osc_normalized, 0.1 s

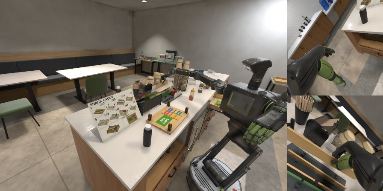R 312 -841 371, 6 -8 -99, 59 -80 10, 1, tips 15 39 125, 24 55 126, 6 55 126, -10 42 56, -22 40 51. L 419 287 503, 0 1 -100, -100 1 0, 96, tips 15 12 123, 21 -106 124, 4 -106 125, -13 -107 122, -28 -104 102. Base. Camera 1055 518 888, -30 -85 -43, -95 32 4

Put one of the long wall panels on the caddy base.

[0.017, 0.090, 0.070, 0.001, 0.010, 0.105, 1.00, 0.000, 0.000, 0.000, 0.000, 0.000, 0.000, 0.000, 0.000, 0.000, 0.000, 0.000, 0.000, 0.000, 0.000, 0.000, 0.000, 0.000, 0.000, 0.000, 0.000, 0.000, -1.00, 0.000, 0.000, 0.000, 0.000, 0.000, 0.000, 0.000, 0.000, 0.000, 0.000, 0.000, 0.000, 0.000, 0.000, 0.000, 0.000, 0.000, 0.000]
